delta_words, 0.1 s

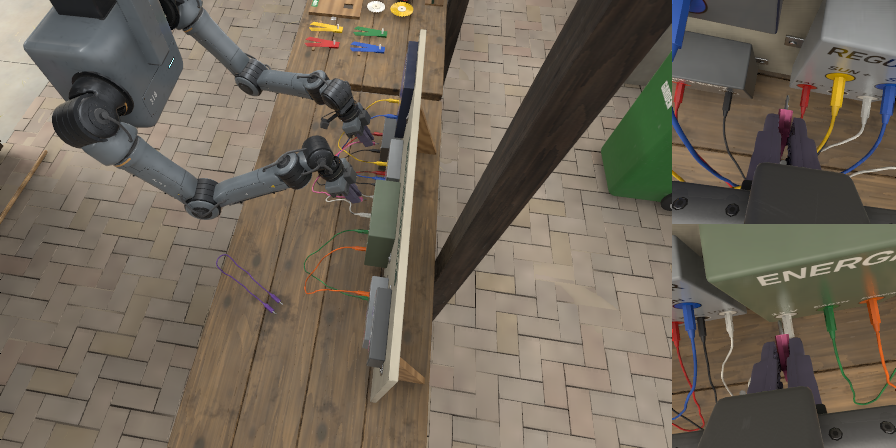R 55 992 627, 49 87 -8, -16 0 -99, 11. L 103 1017 857, 49 87 -8, -15 0 -99, 12. Base. Camera 1242, 0 88 48, 100 0 0

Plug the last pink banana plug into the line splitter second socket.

R right 0 close 11 L right 0 close 11 B500499500
